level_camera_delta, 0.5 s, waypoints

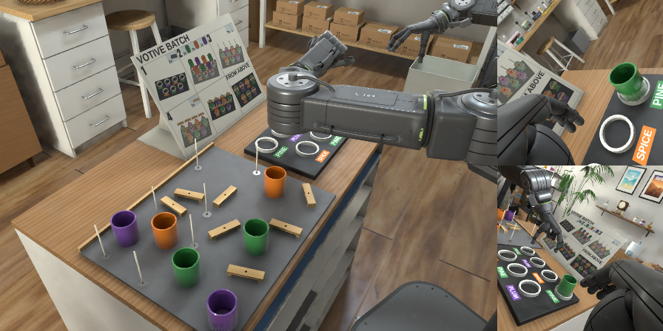R 480 475 1150, -34 90 -29, -94 -34 5, 81, tips 13 -10 103, 18 89 104, 3 90 105, -11 90 102, -24 88 86. L 156 540 998, -1 100 1, 45 1 -89, 70, tips 12 2 104, 20 -80 105, 6 -81 105, -8 -34 55, -18 -33 50. Base. Camera 662, 0 62 79, 100 -1 0

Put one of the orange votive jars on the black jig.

R500500500500500500500i500500500 L433505292499499499501t500500500i500500500m500500500l500500500 B500500500
